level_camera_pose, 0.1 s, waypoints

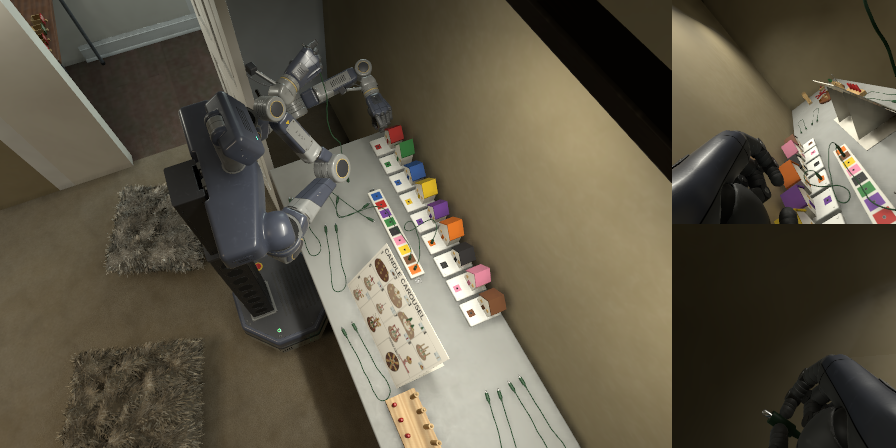R -106 871 999, 14 39 91, 72 -67 18, 1, tips 20 34 107, 19 56 108, 6 45 63, -10 43 56, -22 42 51. L 126 1309 1048, 19 87 -47, -33 50 80, 12, tips 18 -28 106, 18 -65 107, 7 -44 75, -10 -41 66, -21 -39 59. Base. Camera 1607, -3 89 45, 100 3 0
R473718500514539591572433518001t500500500i500500500m500500500r500500500l500500500 L531827512519587453467550580012t500500500i500500500m500500500r500500500l500500500 B500500500

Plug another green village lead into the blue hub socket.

R473717500514539591572433518000t500505497i501495497 L531827512519587454467550580012t500501500m500500499
